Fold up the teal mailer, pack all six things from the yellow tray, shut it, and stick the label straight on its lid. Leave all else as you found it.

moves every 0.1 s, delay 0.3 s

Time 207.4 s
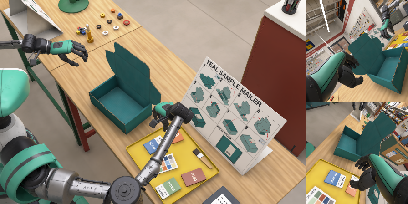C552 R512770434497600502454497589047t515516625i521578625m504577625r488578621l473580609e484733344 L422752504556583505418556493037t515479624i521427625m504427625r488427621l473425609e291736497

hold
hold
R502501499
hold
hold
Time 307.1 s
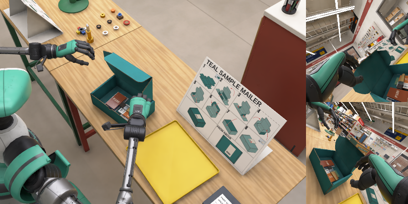C552 R486755440503585552506448585041t515518624i521574625m504574625r487574621l473579609e469735312 L430746501574567503433574493031t515476625i521430625m504431626r487430621l472428609e294738499

Rt500507499i500496500m500497500 L480504516501503516500
Rt500499500i500502500m500499500 L478508522501505518500
Rt500499500i500501500 L479513528501506518500
L484519534501506517500
L488525539501506515500
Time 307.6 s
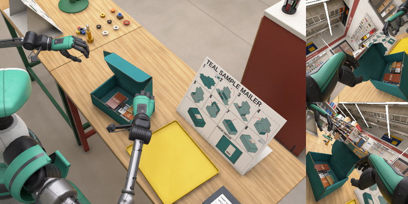C552 R488751440503582557504443582033t515523624i521571625m504573625r487574621l473575609e469735312 L421748507557582502418557497031t515476625i521430625m504431626r487430621l472428609e292736497

L490528542501507514500
L490529543501507514500
L491529543501506513500e524501514
L492527540501505512500e524501512
L495516525501503508500
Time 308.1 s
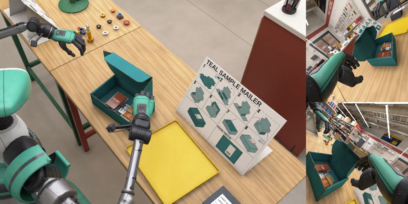C552 R488751440503582557504443582036t515521624i521572625m504572625r487574621l473575609e469735312 L412761527531595498405531509031t515476625i521430625m504431626r487430621l472428609e300738503

L498507508501501503500
hold
hold
hold
hold
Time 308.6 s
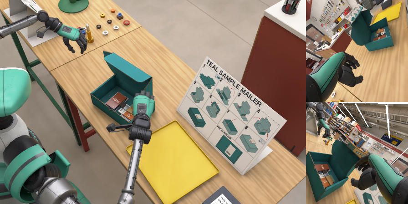C552 R488751440503582557504443582036t515521624i521572625m504572625r487574621l473575609e469735312 L409770540517599497403517515031t515476625i521430625m504431626r487430621l472428609e307738506

Li500499500
Lt515493500i500490501m500495501r500499500
Lt540475492i502465497m499472503r499487502l499496500
Lt551455476i504440482m500450499r498460499l495483498
Lt537441461i505441474m500435485r496442488l491466490
Lt503440455i504461476m501449479r497446480l490459481
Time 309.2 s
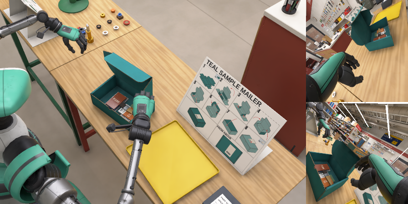C552 R488751440503582557504443582036t515521624i521572625m504572625r487574621l473575609e469735312 L409770540517599497403517515032t523473625i521425626m504428626r487429621l472428609e307738506

Lt489461469i502484486m501471482
Lt489483486i501494493r499487490
Lt492495498m500492493r499491491l499492492
Ll499495494
Lt496498500m500495495l499496496
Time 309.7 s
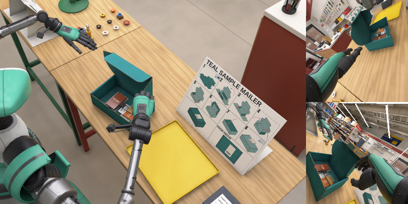C552 R488751440503582557504443582036t515521624i521572625m504572625r487574621l473575609e469735312 L409770540517599497403517515028t561399576i527359600m504355609r483363605l461383592e307738506

Lt498499500m500497497
R499500500 Lt499499499
Lm500499499
hold
Re501503501
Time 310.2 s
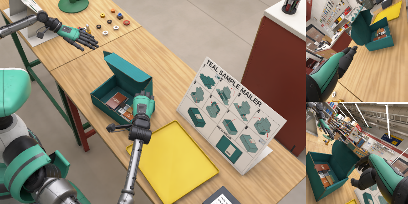C552 R488751440503582557504443582036t515521624i521572625m504572625r487574621l473575609e469735312 L409770540517599497403517515030t556396575i527356597m504347602r482355598l460377585e307738506

hold
hold
hold
hold
Re500499500
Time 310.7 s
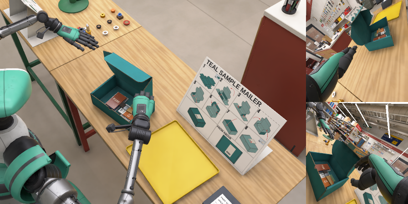C552 R488751440502582557504443582036t515521624i521572625m504572625r487574621l473575609e469736312 L409770540517599497403517515029t555396574i527356597m504347602r482355598l460377585e307739506

Re500499500
Re500499500
Re500500500
Re500500500
Re500500500
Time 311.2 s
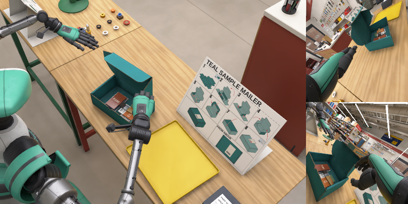C552 R488751440503582557504443582036t515521624i521572625m504572625r487574621l473575609e469736312 L409770540517599497403517515029t555396574i527356597m504347602r482355598l460377585e307739506

Re500500500
Re500500500
R500499500501500501500e500500500
Re499500500
R500500500500500500500e500501500
R499499503502500500500t500501500r500499500l500499500e500501500
R495498510509501501500t500505500i500498500m500499500e501501501
R491496516515501502500t500501500i500500501m500500501e502502502
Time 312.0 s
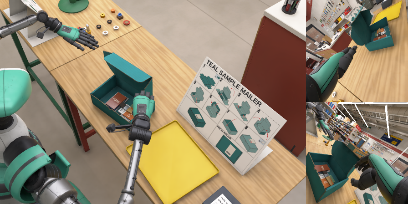C552 R488751440502581558504442581036t515521624i521572625m504572625r487574621l473575609e469736312 L409770540517599497403517515029t555396574i527356597m504347602r482355598l460377585e307739506

R490495519518502502500t500504500i500498500m500499500e504502506
R490495520518502502500t500498500i500499500
R489495520518502502500i500500499
R487495520518501502500i500501500
R487495520518500502500e511509519
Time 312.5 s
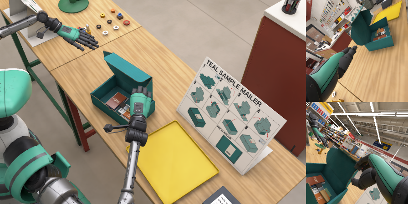C552 R484748449502565576508424564031t515525624i521571625m504572625r488573621l473574609e471736314 L409770540517599497403517515029t555396574i527356597m504347602r482355598l460377585e307739506

R490495520518501502500e511524520
R491496520519502502500e508545522
R490496522520503502500e492596528
R490497524522503503500e468636540
R496496524523505504500r500497500l500497500e426671562 L505500500500501500500
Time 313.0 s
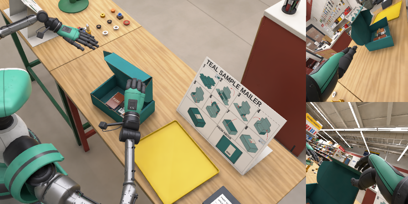C552 R478744460501539592510408539034t515522624i521572625m504571625r488573621l473574609e476743323 L409770540517598497403517515029t555396574i527356597m504347602r482355598l460377585e307738506

R509501521t500505500i500497500m500499500e425646559 L516504500500502500500
R530511517510514507500t500501500i500499500r500500501l500499500 L527507500500503500500
R525515519t500503500i500498500r500499500l500499500 L532507499500504500500
R504506522t501510498i500494499m500496499r500494500l500495500 L527506498500503500500
R496502519t500503500i500496500m500497500r500496500l500496500 L514503499
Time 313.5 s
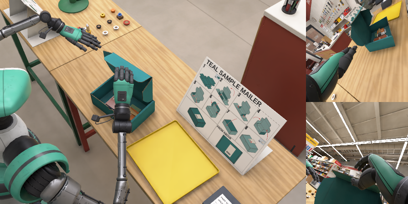C552 R472742473501517599512402517030t515525624i521570625m504571625r488570621l473571609e460791345 L415772541517599497403517517029t555396574i527356597m504347602r482355598l460377585e313740508

R497502516t500503500i500495500m500492500r500495500l500495500
R499502514t499500501i500497500r500495500l500495500
R499501512i500495500m500496500r500495500l500495500
R500501506t500503500i500495500m500496500r500496500
Rt500504500l500498500
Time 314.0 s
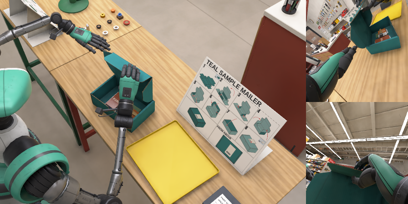C552 R474745483503516599514402516020t515529624i521565625m504564625r488565622l473566609e458795356 L422773540517599496404517520029t555396574i527356597m504347602r482355598l460377585e319740510

Rt500504499m500499500r500496500l500496500
Rt501512497i500494498m500497499r500495500l500495500
Rt500502500i500497500m500497500r500497500l500497500
Rt500501501i500496500m500496500r500495500l500495500
Rt499498502i500503501m500496501r500495500l500495500
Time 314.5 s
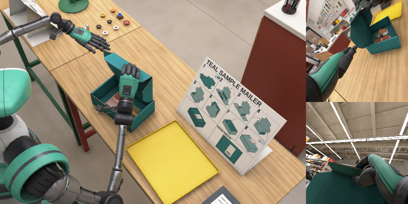C552 R474745484504516599514402516009t515535623i521559625m504560625r488558622l472560609e458795357 L422773540517599496404517520029t555396574i527356597m504347602r482355598l460377585e319741510

Rt500502501m500496500r500495500l500495500
Rt500504500m500495500r500500499
Rt500505500m500495500l500499500
Rt500506498i500497499m500499499r500498499
Rt502517493i499491497m500496497r501498499l501499499
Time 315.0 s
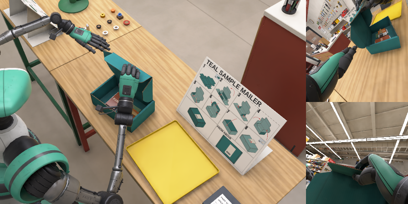C552 R474745484504516599514402516004t515538625i521559625m504554625r487554622l472554610e458795357 L422773540517599496404517520029t555396574i527356597m504347602r482355598l460377585e319741510

Rt503527487i499485495m501492495r501497499l501498499
Rt504528486i499487495m501490495r501496498
Rt503526487i500488495m501489495l501497499
Ri500488495
hold
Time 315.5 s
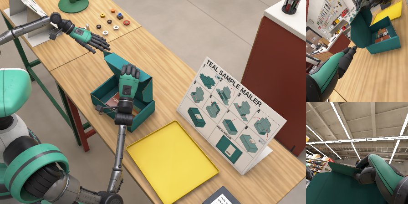C552 R474745484504516599513402516000t515542623i520555624m505555625r488555621l472554609e458795357 L422773540517599496404517520029t555396574i527356597m504347602r482355598l460377585e319741510

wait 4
R500503500
R500505500
R500505501
hold
hold
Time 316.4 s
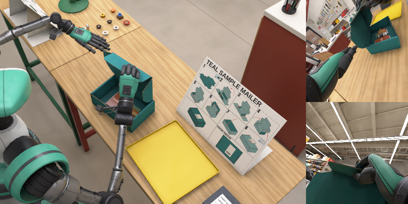C552 R474745484504516599513402515000t516542623i522554624m505554625r488554621l472554609e458794357 L422773540517599496404517520029t555396574i527356597m504347602r482355598l460377585e319740510

hold
hold
L512501485
L520502471500501500500
L509502468
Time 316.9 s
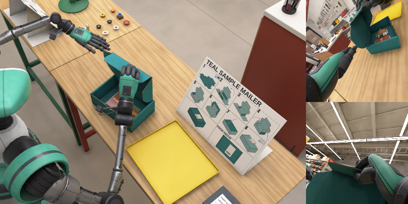C552 R473745484504516599513402515000t516542623i522554624m505554626r488555621l472554609e459794357 L422773540517599496404517520029t555396574i527356597m504347602r482355598l460377585e319741510

L491501474
L486501477
L489501478
L495501479
L498500478i503501501
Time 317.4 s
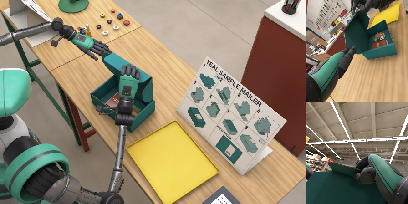C552 R473745484504516599513402515000t516542623i522554624m505554626r488555621l472555609e459794357 L424774527517599496404517520030t555396574i525356596m504347602r482355598l460377585e315741509

Rt503525488m500489494l502496499 L497500471
L495499464500500500500
L499499465500495500500i506500500
L507499470501490500500i506499499
R501503501 L513500472500486501500e507495503
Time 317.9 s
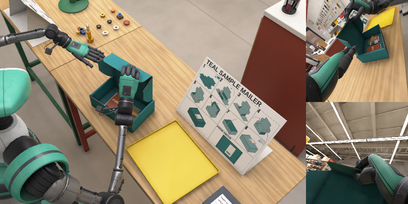C552 R473745484503516599513402515000t516542623i522554624m505554626r488555622l472555610e459794356 L421775514517598496403517519029t555396574i523357598m504347602r482355598l460377585e308740507

L517500472500483501500i500499499
L521500474500482500500i498500500m503499499
L524500476500482500500i497500500
L526499480501482500500m503499498
L528499485501482500500m503498498
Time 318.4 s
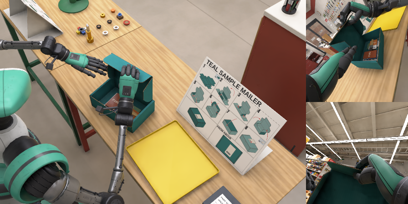C552 R473745484503516599513402515000t516542623i522554624m505554625r488555622l472555610e459794356 L426774498517599500402517495029t555396574i529356597m502348603r482355598l460377585e312739508

L527498491501484500500
L525498496500486500500m501498498
L520499501500489500500m500498498
L515500503501492500500m500498497
L508500503501495500500m499498497
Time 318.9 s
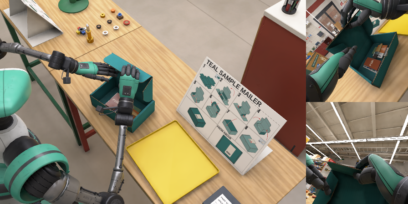C552 R474746484503516599513402515000t516542624i522554624m505554625r488555622l473554610e459794357 L439774490516599506408517465029t555396574i527356597m506347603r482355598l460377585e333739512

L501499501500499500500m498498498
L485500492500505500500m497497496
L470501484500509500500m496497496e468498499
L465502486500509500500m498501500e462497497
L467502491500507501500m499498496
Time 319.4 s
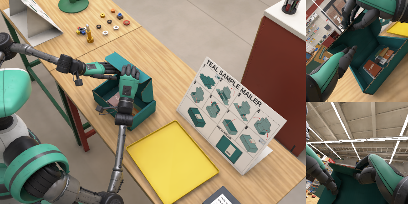C552 R474746484504516599513402516000t516541624i522554624m505554625r488555621l473554609e458795357 L444774490516598508412518457029t555396574i527356597m506347603r482355598l460377585e336739512

L469502494500506501500m499496494
L472501496500506501500m500499499
L483501497499504501500m501500500
L494501499m501500500
hold
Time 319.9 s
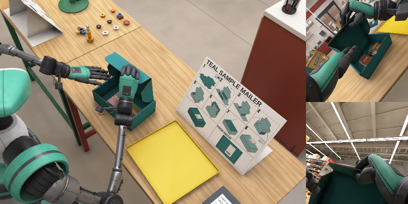C552 R474746484504516599513402516000t516541624i522554624m505554625r488555621l473554609e458795357 L426774484517598506407518469029t555396574i527356597m503347603r482355598l460377585e316739509

Lm500499499
hold
hold
Rt502513495i499494498m500494497r500498499l500498499 Lm500499498
Rt501500500i500499500m500499500r500499500l500499500
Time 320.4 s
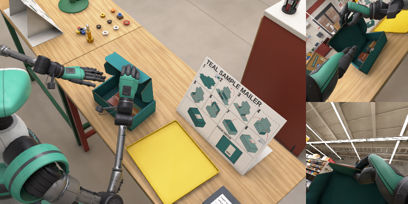C552 R474746484504516599513402516000t516541624i522554624m505554625r488555621l473554609e458795357 L423775483516599505406517471029t555396574i527356597m504348604r482355598l460377585e314738509

Rt500499500i500501500m500501500r500501500l500501500
Rt500499500i500502500m500502500r500502500l500502500 Lm500500499
Rt500499500i500503500m500502500r500503500l500502500 Lm500500499
Rt500498500i500503500m500503500r500503500l500502500 Lm500496495
Rt500492500i500508501m500508500r500505500l500507500
Rm499507499r500507500l499512500
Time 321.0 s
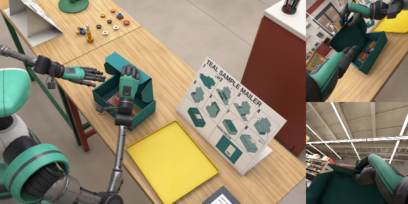C552 R474746484504516599513402516002t516539624i522555624m505556626r488557621l474556610e458795357 L423775484516599505406517471027t555396574i527356597m504351608r482355598l460377585e315738509

Ri500504501r500505500l499511499
Rt499497500i500501500m499501500l499505499
Rl499500500
Rl500498500
hold
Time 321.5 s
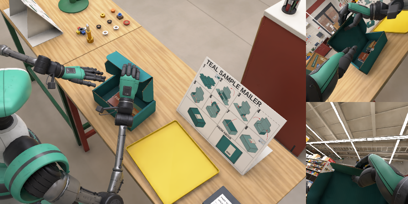C552 R474746484503516599514402516018t516531624i522563625m505564625r488564621l473568609e458795357 L423775484516599505406517471028t555396574i527356597m504350606r482355598l460377585e315738509

hold
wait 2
R500497487t500494500i499506500m500506500r500506500l500506500 L498493509500501499500
R500492465499500500500i499507500 L495482524501502497500
R502490453495500500500i500505500 L493472533502503496500
R505492454488499499500t500492500i500508500m500507500r500507500l500507500 L495467535502502495500
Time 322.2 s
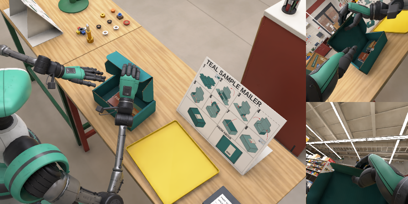C552 R474746482504516599514402516020t515529624i521564625m504565625r488565621l473567609e458795355 L423774485517598505406517472028t555396574i527356597m504350606r482355598l460377585e313738509

R508495463483498498500t500488500i500511500m500511500r500511500l500509500 L504464528501500495500
R511498471481498498500t500484500i500516500m500515500r500513501l500516500 L516462515501498495500
R512500476480499499500t500482500i500517500m500516500r500515501l500517499 L528465502501496496500e530491512
R512500477480499499500t500482500i500518500m500518500r500518500l499516496 L535471493501495496500e540489513
R511500477480499498500t500486500i500514500m500514500r500515499l500510496 L540480487501495497500e546491512
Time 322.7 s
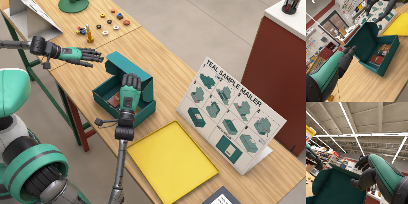C552 R477743461503538592512408537050t515515624i521579625m504579625r487579622l473582609e461786333 L424756500526596507407526474028t555396574i527356597m504350606r482355598l460377585e309735507

R511499477480498498500i500508500r500510499e512456477 L543491482501497498500e551492509
R511500477480498498500e509462483 L544501479501498499500
R511501478480499498500l499504498 L544506478
R511500478481499498500 L544507478500498500500
R511500478481499499500 L544506478500498499500
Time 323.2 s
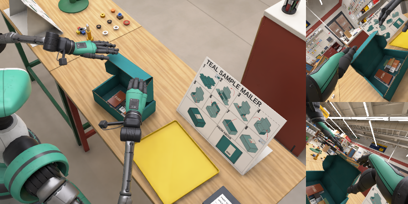C552 R482745448502569572508428569088t515495624i521599625m504598626r487599622l473595607e469764321 L446747493529595510410530468028t555396574i527356597m504350606r482355598l460377585e334730512

R508500483485499499500 L534505482
R504499491492499499500 L517503491
hold
R499499501500500500500
hold
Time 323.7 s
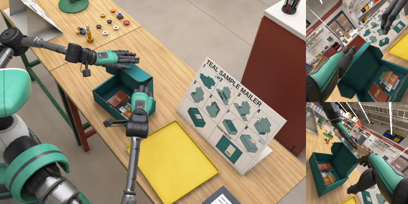C552 R487746438503586550506450586088t515495624i521599626m504598626r487599622l473596607e471753318 L465750484528595511411530466028t555396574i527356597m504350606r482355598l460377585e355730509

hold
hold
R500500499
hold
hold
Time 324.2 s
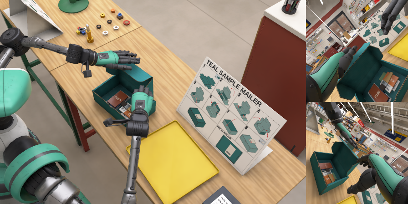C552 R487746438503586550506450586088t515495624i521599626m504598626r487599622l473596607e472753319 L465750484529595511411531466028t555396574i527356597m504350606r482355598l460377585e355730509

hold
L498511498e497501501
L497520497500499500500
L498520498
L500516499
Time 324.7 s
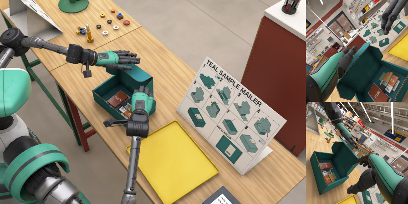C552 R487746437503586550506450586088t515495624i521599626m504598626r487599622l473596607e471753318 L464752483529595511411531466028t555396574i527356597m504350606r482355598l460377585e355731510

L500514500
L498514499
L490514494500502501500m501499498
L482513489499504502500
L477513487499505503500i500503504m501504504
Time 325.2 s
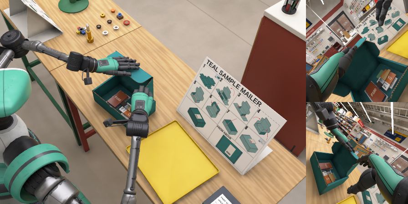C552 R487746437503586550506450586088t515495624i521599626m504598626r487599622l473596607e471753318 L464759483531594512412533466031t555396574i527355595m504346601r482355598l460377585e353734510

L476513488499505504500i500504504m500505504l500501501e482501503
L476515489498505504500i499504505m500505504e480502503
L475517490498506504500r500501501e478503502
L474520492498508504500m497504503l500499499
L475521494498510503500m497502501l500499499
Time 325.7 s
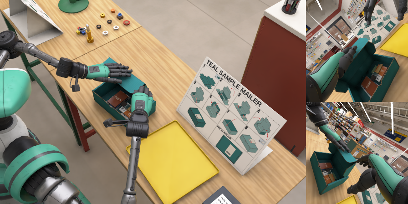C552 R487746437503586550506450586088t515495624i521599626m504598626r487599622l473596607e471753318 L453763476533594510410534475031t555396574i528356596m507344600r482355597l460377586e344736512

L480520495498509502500m498500499l500500499
L485517497499507502500i498502502
L488514498500506502500i498502502m499499498
L489510499499506501500m500504505
L495492504499506501500i498501501m500505506
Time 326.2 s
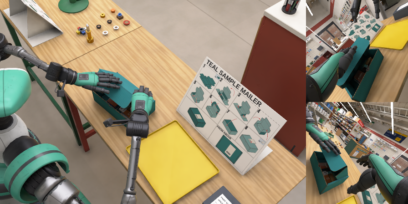C552 R487746438503586550506450586088t515495624i521599626m504598626r487599622l473596607e471753318 L442773472532595504406532489030t555396574i528357597m504345598r482355597l460377585e331740512

L500472509500504501500m501505507
L503460510500503500500i500499499m501504505
L504461509500503500500i501498498m501500501e500483500
L503475506m501500501
L501491502500501500500m500498499
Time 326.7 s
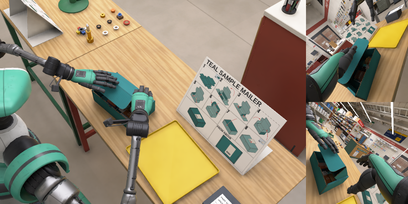C552 R487746438503586550506450586088t515495624i521599626m504598626r487599622l473596607e471753318 L440765474531595501405531498027t555396574i525358599m504349603r482355597l460377585e326737512

Lm500499499
hold
L497499502
L483494515500501501500
L467489529500503502500
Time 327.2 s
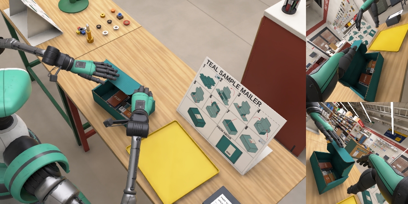C552 R487746438503586550506450586088t515495624i521599626m504598626r487599622l473596607e471753318 L440759476531595500405531500029t555396574i526357597m504347602r482355597l460377585e326734511

L458490536500504501500
R498499502499501500500t500502500i500498500m500498500r500497500l499497502 L458495537500504501500
R497499509495503502500t500508500i500492500m500492500r500491500l499495502 L463504535500504502500
R495499518491506504500t500512500i500489500m500489500r500488500 L468510532500504502500
R494498525488508505500t500503500i500499500m500499500r500495500l500499500 L469515534499504502500
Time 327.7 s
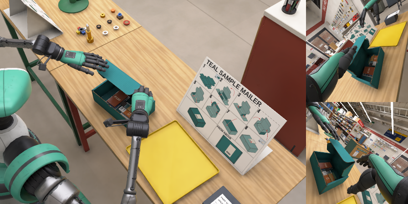C552 R487746438503587550506450586088t515496624i521598626m504598626r487599622l473595607e472753319 L424755490530595499405530504029t555396574i526357597m504347602r482355598l460377585e306735506

R492497528487509505500t501513500i500494500m500497499r500496500l500498501 L465517537499505502500
R491495530486509505500t500502500i500497500m500497500 L462517538500505502500
R490495529486510505500t501508500m500496500 L462517538500505502500
R491496529486510505500t501518498i500490500m500492500 L471513530500504501500
R492497529486510505500t500502500i500499500m500499500 L486507514
